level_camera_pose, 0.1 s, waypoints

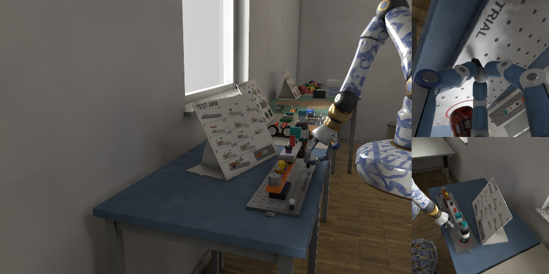R 384 397 1245, -40 90 19, -83 -44 34, 13, tips 0 -13 147, 13 7 146, -15 8 147. Base. Camera 445, 0 24 97, 100 2 0
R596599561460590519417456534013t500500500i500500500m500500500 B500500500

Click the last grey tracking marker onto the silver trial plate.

R596601561461590520416457533001t500504498i496498499m505495497 B501500500
